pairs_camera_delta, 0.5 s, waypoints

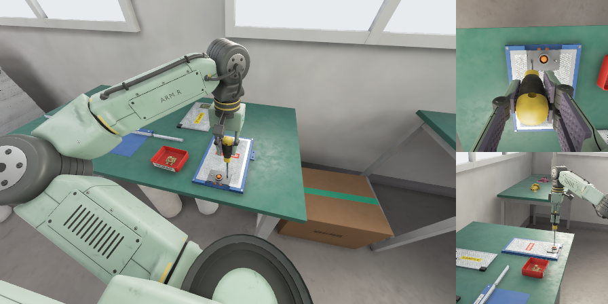R -2 -12 481, 0 68 73, -96 -20 18, 31. Base. Head 13 47. Camera 530, 0 -68 -73

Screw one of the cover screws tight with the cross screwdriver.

position x=+4 y=+6 z=+0 rotation rx=-0.6 ry=+45.0 rz=+48.2 grip=-9 | base forward=+0 left=+0 turn_left=+0.0 | head pan=+0.7 tilt=+0.0
